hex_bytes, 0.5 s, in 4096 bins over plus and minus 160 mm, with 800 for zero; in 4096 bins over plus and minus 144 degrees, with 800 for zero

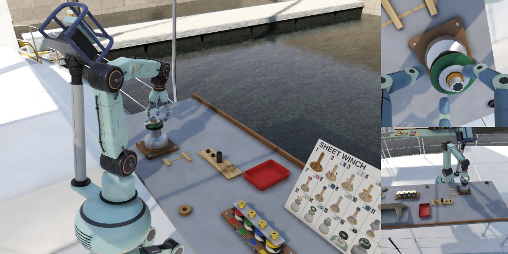R -199 754 1474, -13 99 1, -91 -12 39, 62, tips 0 -40 146, 33 19 146, -33 20 146. Base. Camera 941, -2 49 87, 100 5 0

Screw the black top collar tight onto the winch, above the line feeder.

723C4F7A88298737547D28007A380A87284380B78D84680A800800800
